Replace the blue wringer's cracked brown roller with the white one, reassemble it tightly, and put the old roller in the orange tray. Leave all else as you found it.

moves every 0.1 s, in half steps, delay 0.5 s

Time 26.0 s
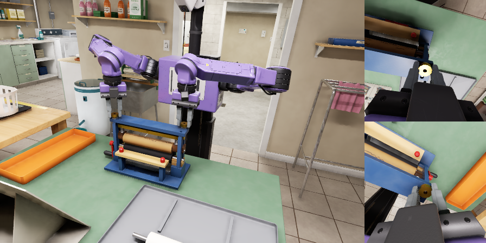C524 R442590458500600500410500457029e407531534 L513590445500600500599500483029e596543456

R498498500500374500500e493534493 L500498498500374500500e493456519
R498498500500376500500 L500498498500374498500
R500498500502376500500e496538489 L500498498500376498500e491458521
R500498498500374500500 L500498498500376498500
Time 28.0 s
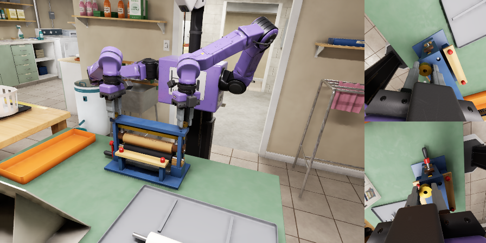C524 R442590458500600500541500591029e404566526 L513589444500600500415500448029e582504480

hold
hold
R500500500500500500500
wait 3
R500500500500548500510 L500498500500546500511
R500498498500592500500 L500498500500590500500e529528468
R500498498500622500500 L500500500500620500500
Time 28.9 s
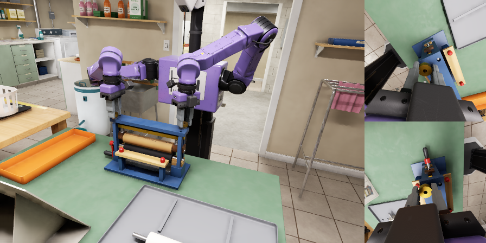C524 R442590458500600500536500593029e405566526 L513589444500600500417500445029e582503481

R502498498500626500500e492462511 L500502500500624500500e535546455
R502500500500626500500 L500500500500626500500
R502500502500626500500 L500500500500626500500e528548460
R500500502500626500500e496464512 L500500500500626500500
R500498500498626500500 L500500500500624500500
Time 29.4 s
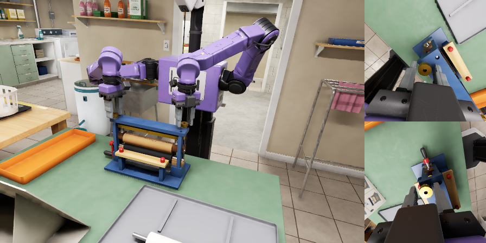C524 R442590458500600500559500581039e404563527 L513589444500600500405500467040e584505478

R500500500500624500500 L500500500500624500500e517546470
R500500500500624500500 L500500500500624500500
R500500500500626500500e503466509 L500500500500626500500e514548472
R500498500500626500500 L500500500500626500500
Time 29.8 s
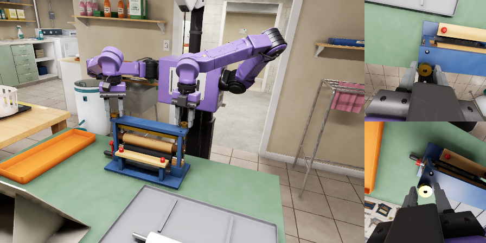C524 R442590458500600500597500524039e403556529 L513589444500600500407500537040e590514470

R500498500500626500500 L500500500500626500500e510546477
R500498500500624500500 L500502500500624500500
R500500500500624500500e507466507 L500500502500624500500e505544481
R500500502500624500500 L500500502500624500500
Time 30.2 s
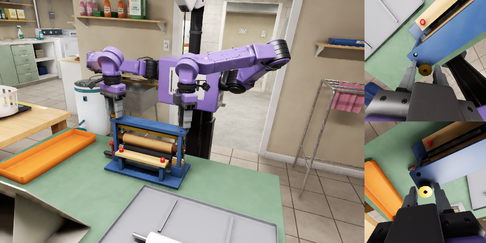C524 R442590458500600500578500438039e403549531 L513589444500600500471500596040e593522464

R500500502500626500500e509466505 L500500500500626500500
R500498500500626500500 L500500500500626500500
R500498500500626500500e513464506 L500500500500626500500e502544486
R500500500500626500500 L502502500500624500500
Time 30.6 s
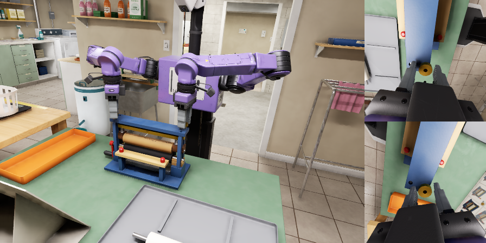C524 R442590458500600500509500400039e404542532 L513589444500600500550500587040e595531460

R500500502500626500500e517464507 L502502500500624500500
R500498500500624500500 L500500500500626502500
R500498500500624500500e519464505 L500500502500626502500e496546489
R500500500500624500500 L500500500500626500500
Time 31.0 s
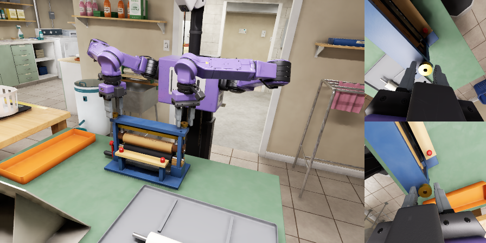C524 R442590458500600500434500425039e406535534 L513589444500600500597500524040e595538457

R500500500500626500500e523462506 L500500500500624500500
R500500500500626500500 L500500500500624500500e491542493
R500500502500626500500 L500500502500624500500
R500500502500610500500 L500500502500610500500
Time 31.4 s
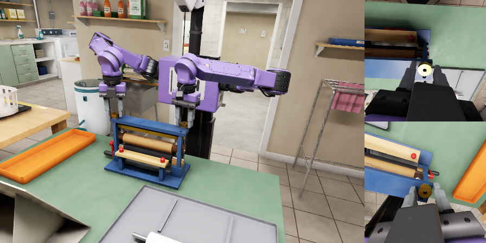C524 R442590458500600500400500496039e409528535 L513589444500600500584500446040e595545455

R500498500500536500500e508486503 L500500500500536500500e494514497
R500498500500450500479 L500500500500452500478
R500500500500392500500e466536497 L498500500500394500500
R500500500500376500500 L498500500500376500500
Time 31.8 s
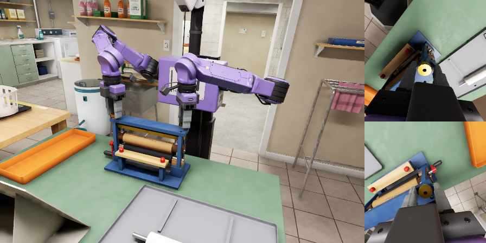C524 R442590458500600500428500569039e414521536 L513589444500600500520500402040e594553453

R500500500500374500500e468544495 L498500500500372500500e507458507
R500500500500374500500 L500500500500372500500
R500500500500374498500e473544494 L500498500500374500500e505462509
R500500500500374498500 L500498500500374500500
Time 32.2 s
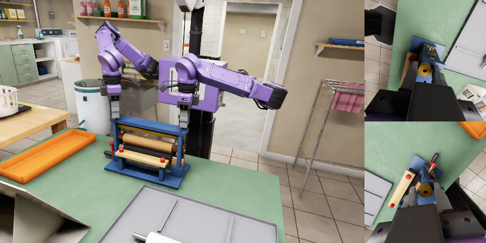C524 R442589458500600501452499588029e416518536 L513589444500600500489500401029e593557452

R500500500500374500500e479542493 L500498500500374500500
R500500500500374500500 L500498500500374500500
R500500500500374498500e483542493 L500498500500376500500e500460514
R500500500500374500500 L500498500500376500500
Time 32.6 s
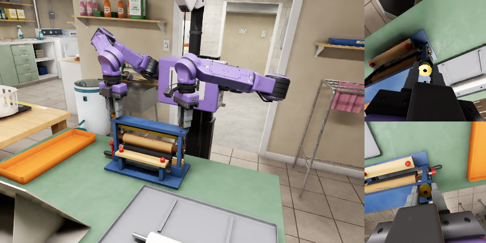C524 R442589458500600500404499527029e411525535 L513589444500600500564500423028e595549454

R500500500500376500500e487540492 L500498500500374500500e498462516
R500500500502376500500 L500498500500374500500
R500500500502374500500e491540491 L500498500500374500500e495460517
R500500500500374500500 L500498500500374500500
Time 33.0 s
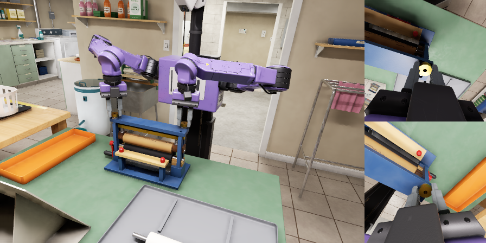C524 R442589458500600500414500449029e407532534 L513589444500600500600500493027e596541456

R500500500500374500500 L500498500500374500500e493460519
R500500500500374500500e496538489 L500498500500376500500
R500500498500374500500 L500498500500376500500
R500498498500376500500e497538491 L500498500500374500500
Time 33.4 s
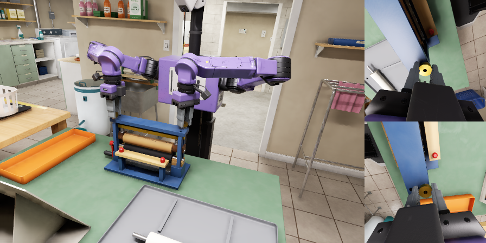C524 R442589458500600500478500403029e404540533 L513589444500600500574500567027e595533459

R500498498500376500500 L500498500500374500500
R500498498500374500500e502538488 L500498500500374500500e481456530
R500498498500374502500 L500498500500376500500
R500498498500374502500e504540488 L500498500500376500500e477458533
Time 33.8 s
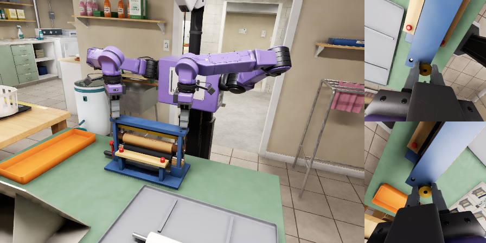C524 R442589458500600500547500412029e403546532 L513589444500600500512500599027e594526463

R500498498500374500500 L500498498500374500500
R500498498500374500500 L500498498500374500500e470456540
R500498498500376500500e508540489 L500498498500374500500
R500498498500382500500 L500498498500382500500
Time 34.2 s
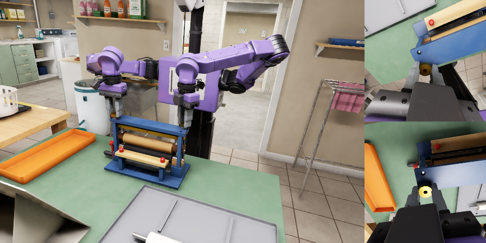C524 R442589458500600500598499482029e403553530 L513589444500600500429500571027e591517468

R500498498498420500500 L500498498500420500500
R500498498498462500500 L500498498498462500500
hold
hold
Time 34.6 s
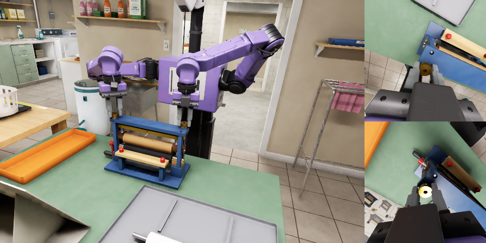C524 R442589458500600500581500559029e403560528 L513589444500600500400500498027e586508475

hold
R500498498500542500510 L500498498500546500512e519516479
R500498498500584500500 L500498498500592500500
R500498498500614500500e492466511 L500500498500622500500e540542453
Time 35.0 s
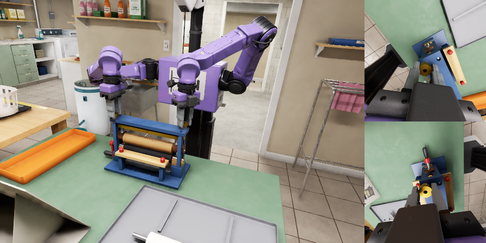C524 R442589458500600500538500593029e405565526 L513589444500600500416500445027e582503481

R502500500500618500500 L502502500500626500500
R500500502500618500500 L500500502500626500500e533548458
R500500502500616500500 L500500502500626500500
R500500502500616500500e497466510 L500500500500624500500e524548463
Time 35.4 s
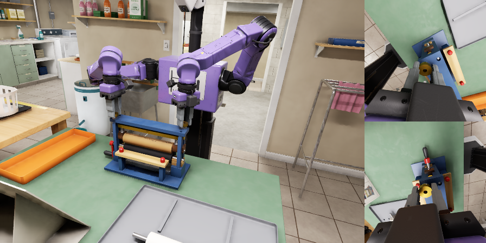C524 R442589458500600500538500593029e404565526 L513589444500600500416500445028e582504480

R500500500500616500500 L500500500500624500500
R500500500500616500500e499468508 L500500500500624500500e519548469
R500498500500616500500 L500500500500626500500
R500498500500616500500e503466507 L500500500500626500500
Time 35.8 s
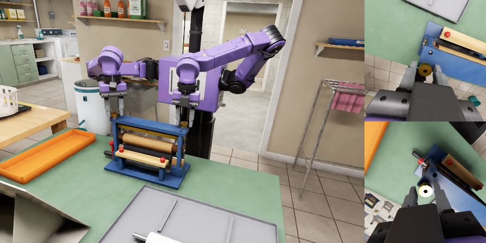C524 R442589458500600500592500538039e403558528 L513589444500600500404500527039e589512472

R500498500500616500500 L500500500500626500500
R500500500500616500500e503468507 L500500500500624500500e510546477
R500500500500618500500 L500500502500624500500
R500500500500618500500e505468509 L500500500500624500500
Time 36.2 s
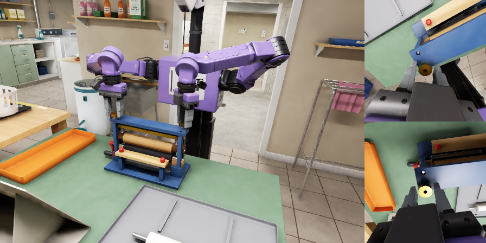C524 R442589458500600500594500465039e403551530 L513589444500600500453500588039e593520466

R500500500500616500500 L500500500500626500500
R500500502500616500500e507468505 L500502500500626500500e505544483
R500500502500616500500 L500502500500626502500
R500498500500616500500e511468506 L502500500500624500500e502546484
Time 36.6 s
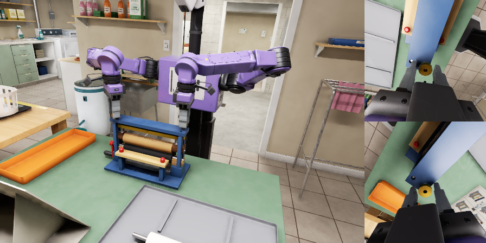C524 R442589458500600500545500411039e403545532 L513589444500600500531500595039e595528461

R500498500500616500500 L502500500500624500500
R502498500500616500500e516466504 L500500502500624500500
R500500500500618500500 L500500502500626500500
R500500500500618500500e517466505 L500500500500626500500e496544489
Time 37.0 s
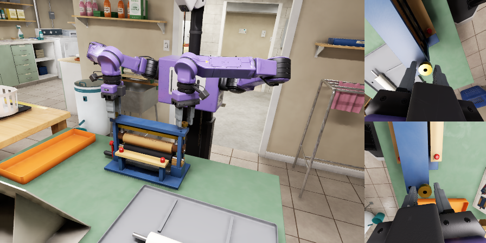C524 R442589458500600500471500404039e405538533 L513589444500600500590499543039e595536458

R500500500500616500500 L500500500500626500500
R500500502500616500500e519466505 L500502500500624500500
R500498500500616500500 L500500500500624500500
R500498502500616500500e523464506 L500500500500626500500e489548492
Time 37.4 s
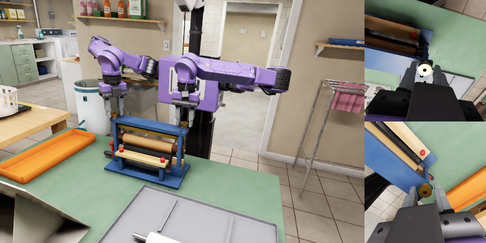C524 R442589458500600500414500449039e407532534 L513589444500600500594500465039e595544455

R500498500500604500500 L500500500500612500500
R500500500500536500500 L500500500500538500500
R500500500500458500479e488516498 L500500500500452500479
R500500500500404500500 L500500500500394500500
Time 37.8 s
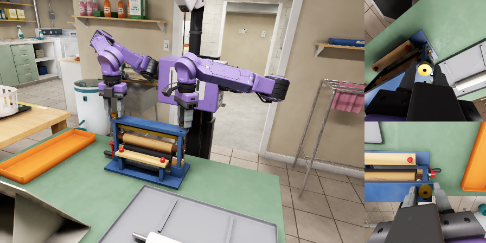C524 R442589458500600500402500522039e411525535 L513589444500600500539500408039e594551453

R500500500500390498500 L498500500500378500500e509458507
R500500500500386500500 L498500500500376500500
R500500500500386500500e476540496 L500500500500376500500e507462507
R500500500500388498500 L500500498500376500500
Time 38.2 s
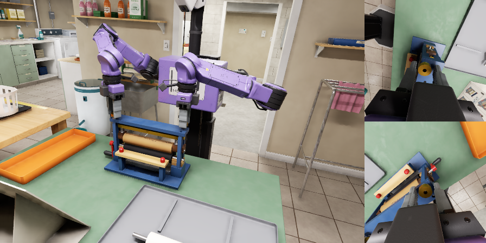C524 R442589458500600500432499573039e415519536 L513589444500600500476500403039e593558452

R500500500500388498500 L500500498500378500500
R500500500500390500500e483536495 L500500498500378500500e502460510
R500500500500390500500 L500500498500378500500
R498500500500390500500 L500500498500378500500e500464512
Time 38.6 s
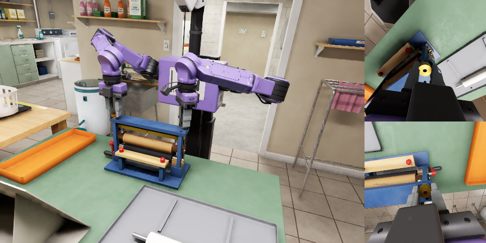C524 R442589458499600500402499518027e411525535 L513589444500600500545500411027e594551453

R498500500500388500500 L500500498500378500500
R498500500502388500500e489536492 L500500498500378500500e498462514
R498498500502388500500 L500500498500376500500
R498498500500388500500 L500498498500378498500e496460516
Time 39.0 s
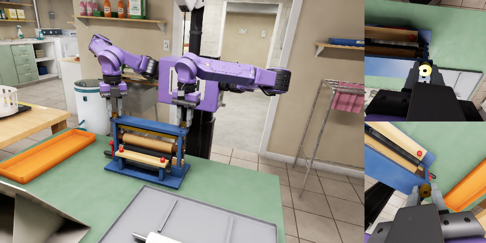C524 R442589458500600500414500448027e407532534 L513589445500600500595500469027e595543455

R498498500500388500500 L500498498500378498500
R498498500500390500500e495534491 L500498498500378500500
R498498500500390500500 L500498498500378500500
R498498498500390502500 L502498498500378498500e490458523
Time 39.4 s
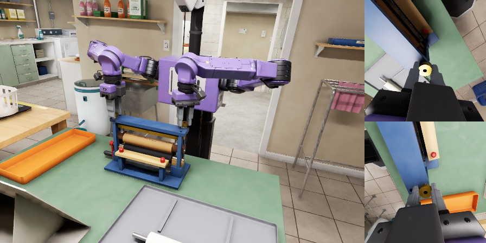C524 R442589458500600500469500405027e405538533 L513589445500600500589500545027e596536458

R498498498500388502500e497536491 L502498498500378498500
R498498498500388502500 L502498500500376500500
R498498498500388502500 L502498500500376500500e483456530
R498498498500388502500 L500498500500378500500
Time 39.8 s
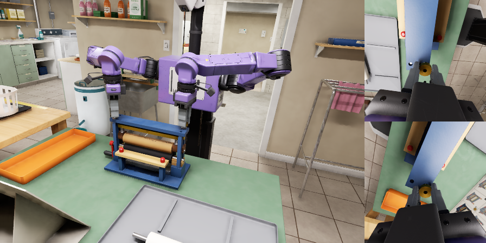C524 R442589458500600500540500408027e403544532 L513589444499600500531500595027e595528461

R498498498500390500500e502534490 L500498500500378500500e479456533
R500498498500390500500 L500498500500378500500
R500498498498388500500 L500498500500378500500e474456537
R500498498498388500500 L500498500500378500500
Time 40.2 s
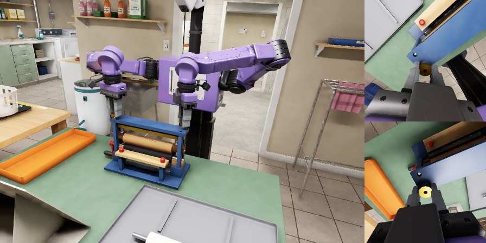C524 R442589458500600500590500457027e403551530 L513589444499600500454500589027e593520466

R500498498500394500500e506534489 L500498500500386500500
R500494498500428500500 L500494500500422500500
R500492498 L500492500500464500500
hold
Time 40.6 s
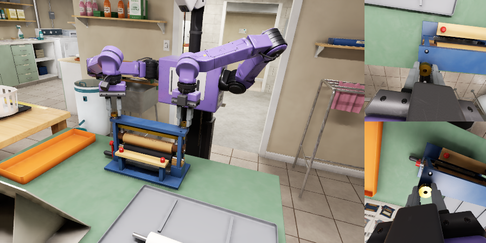C524 R442589458500600501598500517027e403557529 L513589444500600500408500539027e589512472

hold
L500500500500500500500
hold
hold
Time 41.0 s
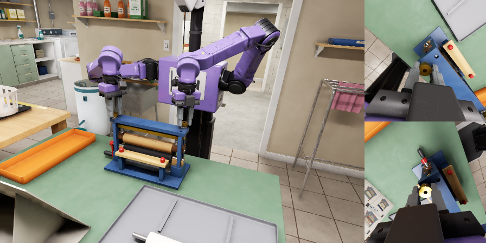C524 R442589458500600501561499579027e404563527 L513589444500600500408500461027e583505479

hold
hold
L502500500
hold
L502502500
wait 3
R500494498
R500498498
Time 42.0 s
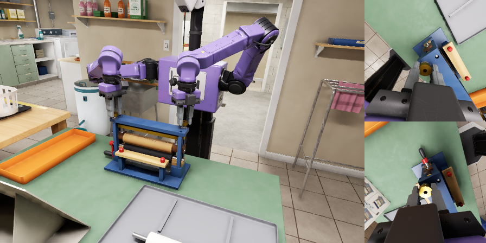C524 R442589458500600501558499581027e404563527 L513588444500600500409500458027e583504480

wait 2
R500498498498464500500
R500498498498442500500
R502498498500486500500e502510498 L500498500
R502500498500560500512
R502500498500612500500
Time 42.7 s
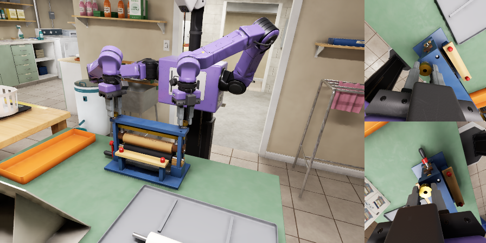C524 R442589458500600501558499581027e404563527 L513588444500600500409500458027e583504480

R500500500500628500500
R500498500500630500500e494458511
R500498502500628500500
R500500500500628500500e499466508
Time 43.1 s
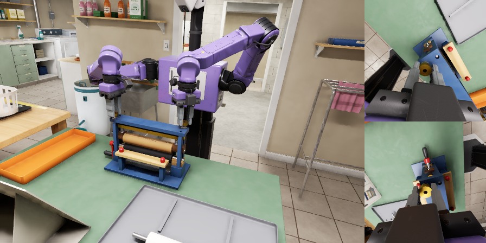C524 R442589458500600500546500589027e404565526 L513588444500600500409500458027e583504480

R500498500500628500500
R500500500500630500500
R500498500500630500500e500464510
R500498502500630500500
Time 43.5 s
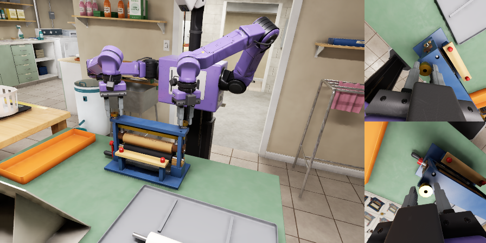C524 R442589458500600500592500538039e403557528 L513588444500600500409500458027e583504480

R500500502500628500500
R500500500500628500500e504462511
R502500500500614500500
R502498500500540500500
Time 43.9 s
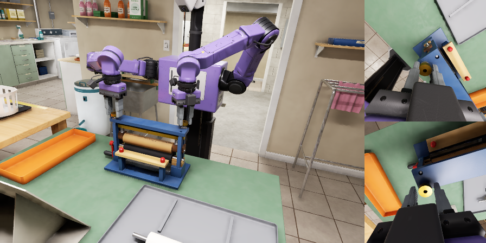C524 R442589458500600500586500448039e403550530 L513588444500600500409500458027e583504480

R500498500500454500479e496514499
R500500500500396500500
R498500500500380500500e493540493
R500500500500378500500
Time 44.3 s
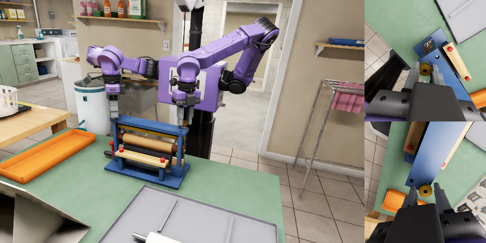C524 R442589458500600500520500402039e404543532 L513588444500600500409500458027e583504480

R500500500500378500500e498538490
R500500498500378500500 L500500500
R500500500500380500500e500540490
R500500500498380500500
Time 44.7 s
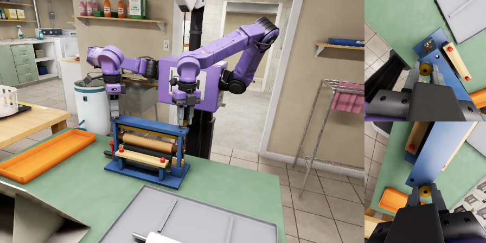C524 R442589458500600500545500411027e404544532 L513588444500600500409500458027e583504480

R500500498498380500500
R500500498500378500500e504536488
R500500498500378500500
R500500498500380500500e506542487
